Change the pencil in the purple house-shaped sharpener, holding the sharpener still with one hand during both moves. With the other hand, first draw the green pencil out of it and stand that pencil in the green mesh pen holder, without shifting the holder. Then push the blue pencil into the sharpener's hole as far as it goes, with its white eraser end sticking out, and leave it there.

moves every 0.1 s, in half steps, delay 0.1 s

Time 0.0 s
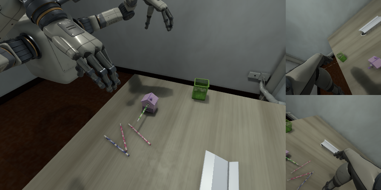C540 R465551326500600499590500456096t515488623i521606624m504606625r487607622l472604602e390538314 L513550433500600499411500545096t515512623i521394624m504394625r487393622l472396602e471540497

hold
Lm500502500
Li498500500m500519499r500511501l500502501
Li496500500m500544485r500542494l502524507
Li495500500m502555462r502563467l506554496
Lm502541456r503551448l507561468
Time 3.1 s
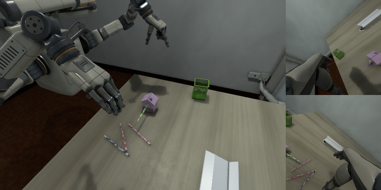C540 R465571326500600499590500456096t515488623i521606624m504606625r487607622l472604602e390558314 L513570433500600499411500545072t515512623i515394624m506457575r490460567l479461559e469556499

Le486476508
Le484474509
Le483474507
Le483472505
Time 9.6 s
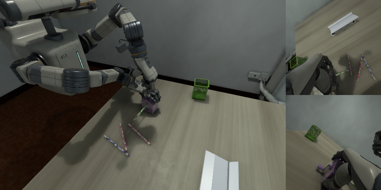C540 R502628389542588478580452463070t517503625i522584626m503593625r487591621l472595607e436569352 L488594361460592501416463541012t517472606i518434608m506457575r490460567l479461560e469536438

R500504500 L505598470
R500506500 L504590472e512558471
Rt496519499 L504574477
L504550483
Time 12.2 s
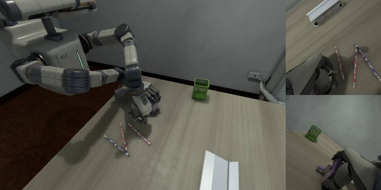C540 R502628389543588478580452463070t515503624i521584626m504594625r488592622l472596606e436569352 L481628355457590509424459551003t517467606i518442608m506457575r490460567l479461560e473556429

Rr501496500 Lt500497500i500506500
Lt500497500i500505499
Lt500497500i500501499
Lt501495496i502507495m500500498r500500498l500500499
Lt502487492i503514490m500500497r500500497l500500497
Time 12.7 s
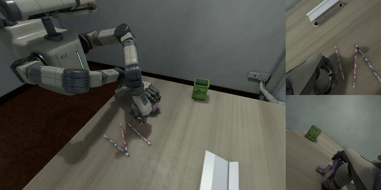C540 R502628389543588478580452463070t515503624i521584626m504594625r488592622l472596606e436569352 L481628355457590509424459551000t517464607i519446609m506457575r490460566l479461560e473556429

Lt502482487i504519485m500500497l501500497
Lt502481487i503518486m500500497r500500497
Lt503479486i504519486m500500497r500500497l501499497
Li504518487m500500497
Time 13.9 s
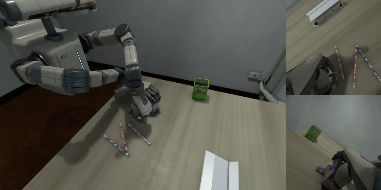C540 R502628389543588478580452463070t515503624i521584626m504594625r488592622l472596606e436569352 L481628355457590509424459551004t517470608i519444607m506457569r491460562l479460556e473556430

Lt500497499i499496500m500500502l500501502
Lm500500502r499500502l500500502
L498502501m500500502l500500502
L496504502m500500502r500500502
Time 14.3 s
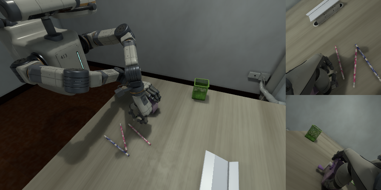C540 R502628389543588478580452463070t515503624i521584626m504594625r488592622l472596606e436569352 L481628355457590509424459551005t517468607i518439608m506457572r490460564l479461558e473556429

Lm500500502r500500501
hold
hold
Lt500495500i500505500
hold
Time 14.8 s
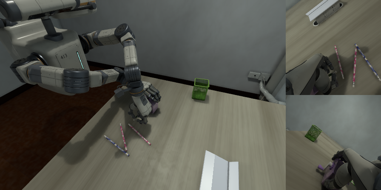C540 R502628389543588478580452463070t515503624i521584626m504594625r488592622l472596606e436569352 L480629356457590509424459551004t517467607i518439608m506457574r490460566l479461559e473556430

Li500505500
Lt500503500i500505500
Li500505500
Li501505500
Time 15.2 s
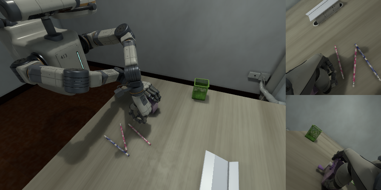C540 R502628389543588478580452463070t515503624i521584626m504594625r488592622l472596606e436569352 L480629356457590509424459551000t517465607i519445608m506457574r490460566l479461559e473556430

Lt501493496i501506496m500499499r500500499l500500499
Lt502484492i503512491m500500497r500500497l500500497
Lt503480488i504516487m500500497l501500497
Lm500500497r500500497
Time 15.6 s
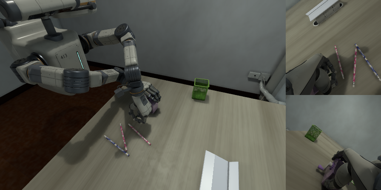C540 R502628389543588478580452463070t515503624i521584626m504594626r488592622l472596606e436569352 L480629356457590509424459551000t517464606i519447608m506457572r490460564l478461557e473556430

Lt502481489i504518486m500500497r500500497l501499498
Lt502481489m500500497l501499498
Lm500500497r500500497l500500498
Lm500500497l500500498
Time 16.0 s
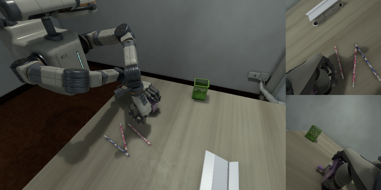C540 R502628389543588478580452463070t515503624i521584626m504594626r488592622l472596606e436569352 L480629356457590509424459551000t518463606i519447608m506457568r490460561l479460555e473556430

Lm500500497r500499497l500500498
L495500493
L488500481m500500497r500499498l500499498
L482500471
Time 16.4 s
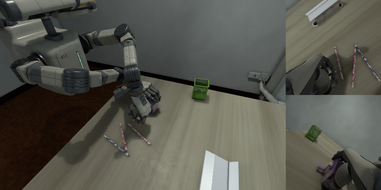C540 R502628389543588478580452463070t515503624i521584626m504594626r488592622l472596606e436569352 L479629354457590509424459551000t518463606i519447608m507457565r490459558l479460553e473556429

L480500467
L477500466m500498499r499499499l500499499e486516476
L476502467e488526477
L477500466499502498500e488528475
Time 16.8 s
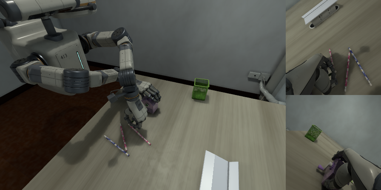C540 R502628389542588478580452463070t514503624i521584626m504594626r488592622l472596606e436569352 L475629348457590509424459550000t517463606i519447608m507455563r490458556l478458551e470558423

Rt499518500i500499500m502490499r500495500l501497501 L474498463e484526472
Ri501498500m502491499r500496500 L480484467e484516476
Rt502518500l500498501 L499460481e489504483
Ri500498500r499495501l500491503 L513432490e493494494
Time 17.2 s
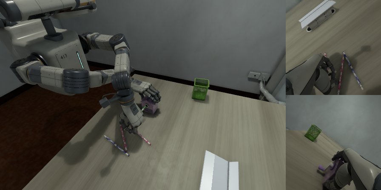C540 R502628388542588478580452463069t512503624i521582626m505593625r488593621l473596607e436569352 L471626341458590509424459551000t517463606i519447609m507455563r490458556l478458551e467563418

Rt503517500l500496502 L524408496e495486498
Rl500499500 L534402510495498498500e506472510
Rt502518500r500496500l500494502 L547410524490498496500e520462533
Rt501521499i500497499m501488499l500497501 L558418541485500495500
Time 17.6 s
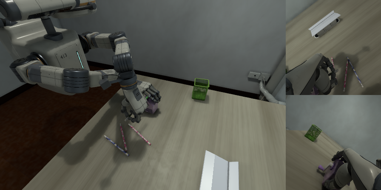C540 R502628388542588478580452464069t514503624i521581626m505593625r487592622l472596607e436568352 L477607342459591506423462552000t517463606i519447609m507455563r490458556l478458551e466560418

Rl500496502 L570426556478500494500
Ri500498500m500490500r500496500l500497501 L577436566475500491500t503482489i504519484r500499500
L578438570474498489500
Rm501489499l500499500 L579440571474498489500
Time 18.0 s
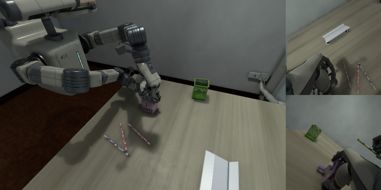C540 R502628388542588477580452464067t515503624i521579625m504593626r487592622l472594608e436569352 L493591353465593490421476557000t517463606i519447609m507455563r490458556l478458551e476554435

Rm501488499l500494502 L581440573472500490500e521496593
L579440571472500490500
L579438571472498490500
L579442571475498491500
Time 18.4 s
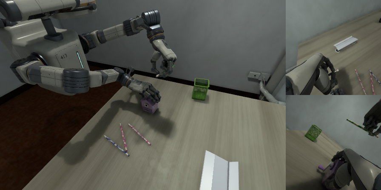C540 R502628388542588478580452464067t515504624i521578626m504593626r487592622l472592608e436569352 L511577368473591470419495559000t517463606i519447609m507455563r490457556l478458551e480554456

L581442571475500491500
L579444567472500490500
L580446569472498490500
L576452564471494492500
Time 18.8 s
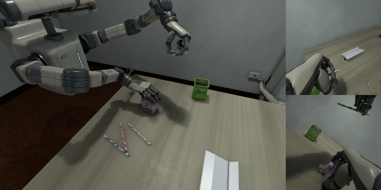C540 R502628388542588478580452464067t515504624i521578626m504593626r487592622l472592608e436569352 L529564383480585452419513557000t517463606i519447609m507455563r490457556l478458551e481556467

Rt501520499l500497501 L569464554471490497500e499508518
L566480544467486503500e500514517
L560496536464482508500
L553510524462478513500
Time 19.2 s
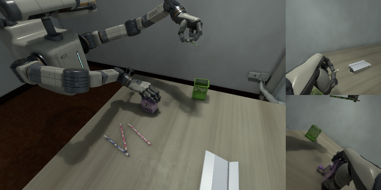C540 R502628388542588478580452464067t515504624i521578626m504593626r487592622l472592608e436569352 L544556393485571431415526546000t517463606i519447609m507455563r490457556l478458551e481559471

L550522516459476517500
L546528512458474519500
L546528512458474519500t502483490
L545526510460474518500
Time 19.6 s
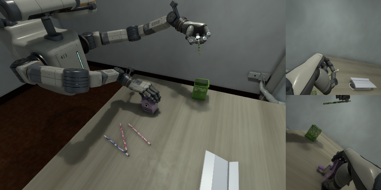C540 R502628388542588478580452464067t515504624i521578626m504593626r487592622l472592608e436569352 L555560396492545411405524521000t517463606i519447609m507455563r490457556l478458551e481568475

L546528512458474519500
L545528510458474519500
L544528508459474521500
L539530506463476520500
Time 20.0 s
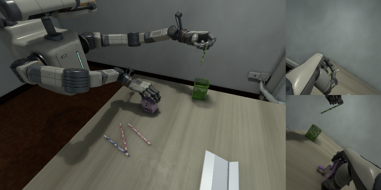C540 R502628388542588478580452464067t515504624i521578626m504593626r487592622l472592608e436569352 L565565398506515401401512496000t517463606i519447609m507455563r490457556l478458551e481577476

L532532504469480515500
L523532504480486508500
L512534502489494505500
L504528500
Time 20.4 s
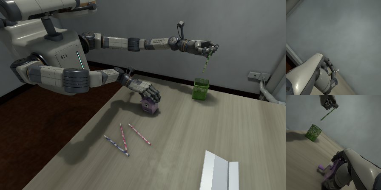C540 R502628388542588478580452464067t515504624i521578626m504593626r487592622l472592608e436569352 L572570399518497402402500482000t517463606i519447609m507455563r490457556l478458551e480584472

L502516499
hold
hold
L493510514491498499500t503480489i505521481
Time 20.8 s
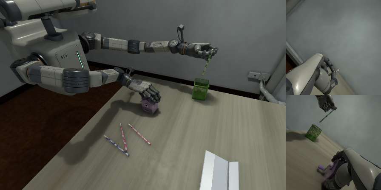C540 R502628388542588478580452464067t516504624i521578626m504593626r487592622l472592608e436569352 L572573399518496402402499482000t517463606i519447609m507455563r490457556l478458551e480587471

Rt499520499r501495501l499498501 L484520530481496497500t503479487i505523479
L478528541476494495500i506523478
L478530541474494494500t503478486
Rr501496500l500501500 L488542533481496495500
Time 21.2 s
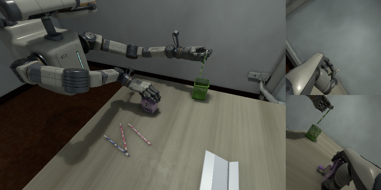C540 R502628388542588477580452464067t515504624i521578626m504593626r487592622l472594607e436569352 L569577406521482404402499478000t517463606i519447609m507455563r490457556l478458551e476596475

L496556521488498498500
L502562510
L504564505
L505556502
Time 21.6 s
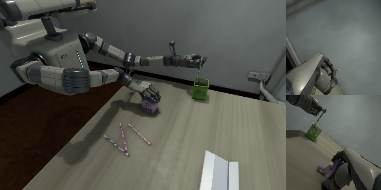C540 R502628388542588478580452464067t515504624i521578626m504593626r488592622l472596607e436569352 L568589411523474406403499477000t517463606i519447609m507455563r490457556l478458551e470609469

L505546502
L504538500
L502530499
L502518499
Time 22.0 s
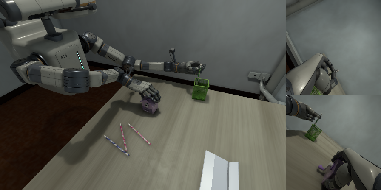C540 R502628388542588478580452464067t515504624i521578626m504593626r488592622l472596607e436569352 L569599411523474406403499477000t517463606i519447609m507455563r490457556l478458551e469611463

hold
hold
L500500500
hold
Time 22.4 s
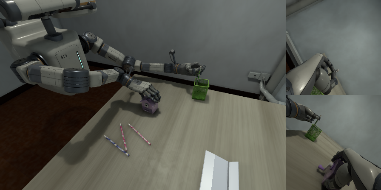C540 R502628388542588478580452464067t515504624i521578626m504593626r488592622l472596607e436569352 L569600411523474406403499477000t517463606i519447609m507455563r490457556l478458551e469611461

L500502500
L500506500
L500510500
L500510500
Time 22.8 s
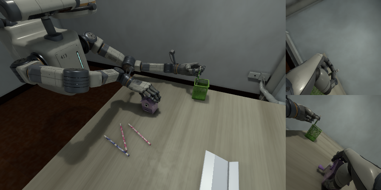C540 R502628388542588478580452464067t515504624i521578626m504593626r488592622l472596607e436569352 L569601411523474406403499477000t517463606i519447609m507455563r490457556l478458551e469611461

L502510499
L502512499
L500510500t503479487
L500510500
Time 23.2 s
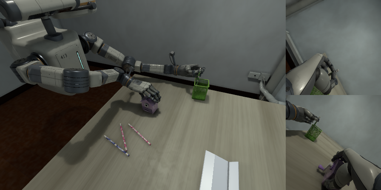C540 R502628388542588478580452464067t515504624i521578626m504593626r488592622l472596607e436569352 L569604411523474406403499477000t517463606i519447609m507455563r490457556l478458551e469610460

L500510500
L500510500
L500512500
Rl501499500 L500514500
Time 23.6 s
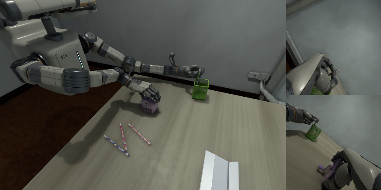C540 R502628388542588478580452464067t515504624i521578626m504593626r488592622l472596607e436569352 L569605411523474406403499477000t517463606i519447609m507455563r490457556l478458551e469610459

L503518501
L503522501
L500524500
L500524500
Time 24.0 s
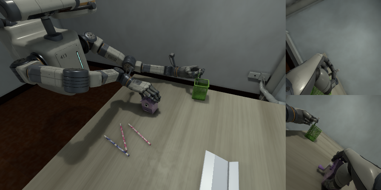C540 R502628388542588478580452464067t515504624i521578626m504593626r488592622l473596607e436569352 L569606411522473406403500477000t519463606i519447608m507455563r490457556l478458551e470609458

hold
hold
hold
R502502499500500500500 L502502499500500500500
hold
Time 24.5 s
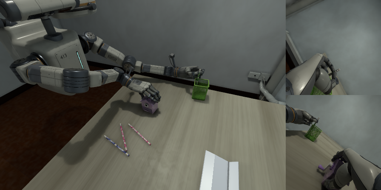C540 R502628388542588477580452464067t516504624i521578626m504593626r488592622l473596607e436569352 L569606411522473406403500477000t520463606i519447608m507455563r490457556l478458551e470609458

Rm500489499l499499501
hold
R500500500500500500500 L500500500
Rl500502499
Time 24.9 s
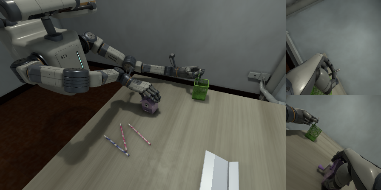C540 R502628388542588477580452464067t516504624i521578626m504593626r488592622l472595607e436568352 L569606411522473406403500477000t520463606i519447608m507455563r490457556l478458551e470609458

hold
hold
hold
Rt499510500m501494500r500498500 Lt499488494i503513490
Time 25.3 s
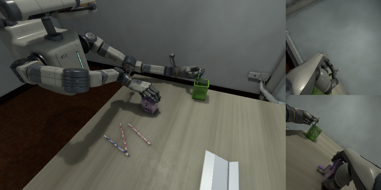C540 R502628388542588477580453464067t516504624i521578626m504593626r488592622l472597606e436568352 L569606411522473406403500477000t520463606i519447608m507455563r490457556l478458551e470609458

Rt499500500m500499500r500500501l500499500 Lt500500499i500501500
Rt500498500i500502500m500502500r500502500l500501499 Lt500502500i500498500
Rt500496500i500505500m500504500r500504500l500503499 Lt500504500i499496500
Rt500491500i500518500m500510500r500511499l500506497 Lt500509500i499488499m500500502r500501502l500501501
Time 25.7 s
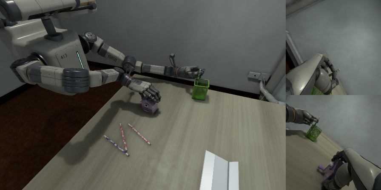C540 R502628388542588477580452464070t516502624i521579626m504595626r488593622l472597606e436568352 L569606411522473406403500477000t520465607i519446608m507455563r490457556l478458551e470609458

Rt500485498i500526498m500513499r500510500l500505498 Lt499506500m500501506r500501504l501503503
Rt500489498i500520498m500509499r500509500l500504498 Lt498502500i499494500m500502507l500501504
Ri500510498m500503500r500505500 Lm500502508r500501506l500501503
Rt499499500l500501499 Lm500500505r500501505l501501505
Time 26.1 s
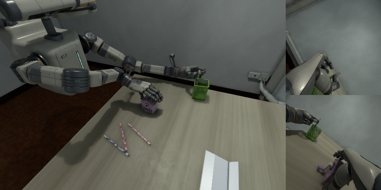C540 R502628388542588477580452464096t516488623i521605624m504607625r488605622l472603603e436568352 L569606411522473406403500477009t518471607i518436608m507456569r490458560l478460554e470609458

Lm500500504r500501505
Lr500500502l501500504
Lr500500502
Lr500500501
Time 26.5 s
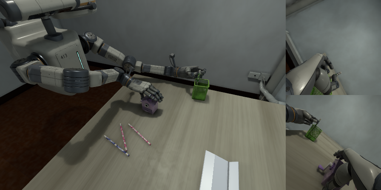C540 R502628388542588477580452464096t515488623i521606624m504606626r488607622l473601604e436568352 L569606411522473406403500477008t518470607i518436608m507457574r490460565l479461559e470609458

hold
hold
Rl499504498
hold
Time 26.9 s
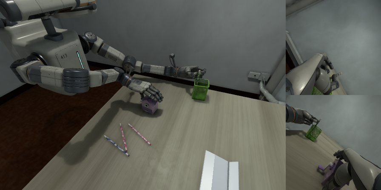C540 R502628388542588477580452464096t515488623i521606624m504606626r488607622l473601604e436568352 L569606411522473406403500477008t518470607i518436608m507457574r490460566l479461560e470609458

hold
hold
hold
L499492503501500502500
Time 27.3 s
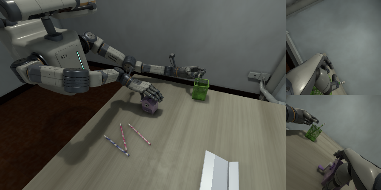C540 R502628388542588477580452464096t515488623i521606624m504606626r488607622l472605602e436568352 L569606411522473406403500477008t518470607i518436608m507457574r490460566l479461560e470609458

L496478506
L496454510
L496428512
L490418508506502498500
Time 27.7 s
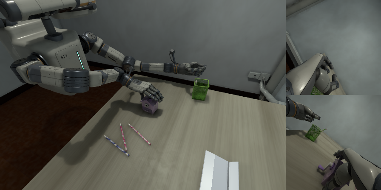C540 R502628388542588477580452464096t515488623i521606624m504606626r488607622l472605602e436568352 L569599413522474406403499477008t518470607i518436608m507457574r490460566l479461560e469611462

L479422502512502493500
R494488502502500499500 L465442493520504485500
R484468509504500498500 L447456481531508476500
R472446511502502499500 L435468473540510471500e495474571
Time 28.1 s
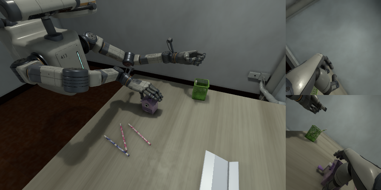C540 R501626389542588478580452464096t515488623i521606624m504606626r488607622l472605602e436568352 L563584412518484403403510480008t518470607i518436608m507457574r490460566l479461560e469609474

R464428508503504501500 L431472468542510470500e498460574
R460424486503506501500 L431470468542508470500
R460432449500512500500 L431470468542508470500
R463444425500516500500 L434474471540510471500e505422554
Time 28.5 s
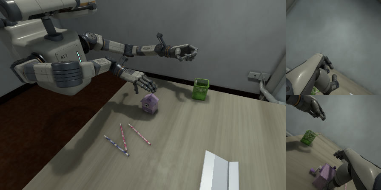C540 R494611387542588478578453460096t515488623i521606624m504606626r488607622l472605602e434559348 L547578405512512401407536493008t518470607i518436608m507457574r490460566l479461560e468600490

R467456420500516500500e454454452 L442480474533510476500e499454530
R469462420500516500500e451452455 L446482474530508479500e498486512
R468460411500516500500 L441478472534506477500
R463454394498520501500 L433474467541508473500
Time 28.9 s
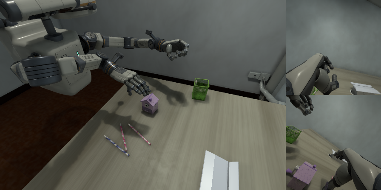C540 R486601370539588473573453450096t515488623i521606624m504606626r488607622l472605602e424550337 L535574400510535407416553510008t518470607i518436608m507457574r490460566l479461560e469589498

R459452385498522501500 L429470464542510470500
R459452389501522502500 L431472468542510470500
R458450387501522502500 L429472464542508470500
R458448386498522501500 L427472463542508470500
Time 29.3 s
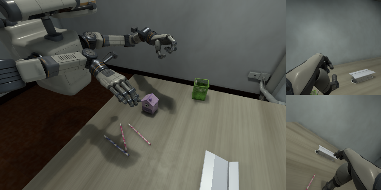C540 R477590345534588468564453439096t515488623i521606624m504606626r488607622l472605602e406545324 L519569393515560421430563534008t518470607i518436608m507457574r490460566l479461560e470585497

R458448386498520501500 L427476463542512470500
R459448385500522500500 L428484462541514473500
R460450387500522500500 L430498460538518476500
R458450387500522500500 L431512457535524479500
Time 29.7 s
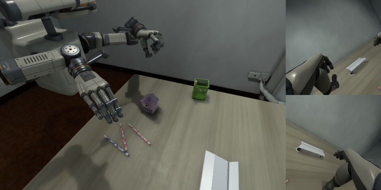C540 R468579320528588463554453430096t515488623i521606624m504606626r488607622l472605602e387546316 L504566385525576440449563559008t518470607i518436608m507457574r490460566l479461560e476579489

R458448387498522501500 L433528452530530483500
R459450389498520501500 L436544448526534489500
R459450389499520498500 L436560444525540492500
R461454395499520498500 L435570442524546495500e510506457
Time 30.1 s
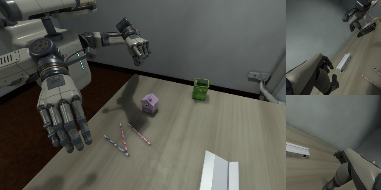C540 R458568295522589459543453422096t515488623i521606624m504606626r488607622l472605602e374549314 L489573375522586453472552581008t518470607i518436608m507457574r490460566l479461560e480576479

R469460413500518500500 L436578440523548499500
R477472438498512501500 L438580439522548500500
R489486468498506501500 L439580441520548501500
L435582440522550500500
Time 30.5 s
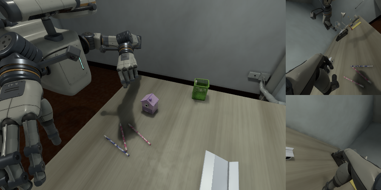C540 R452561278517588457534453418096t515488623i521606624m504606626r488607622l472605602e370550314 L474591362508593463505537593008t518470607i518436608m507457574r490460566l479461560e482578467

L437578441521548498500
R500500500 L437578441521546498500
L436580440522548500500e477512401
L439580441522548500500e467508397
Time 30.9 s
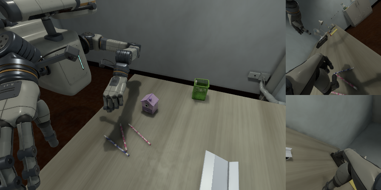C540 R452560278517588456533453418096t515488623i521606624m504606626r488607622l472605602e370550314 L459608350497598478539521590008t518470607i518436608m507457574r490460566l479461560e480583448

L449578449516538498500e462516412
L461580464512528497500e463526435
L480568482506516498500e475526465
L493554494502506499500
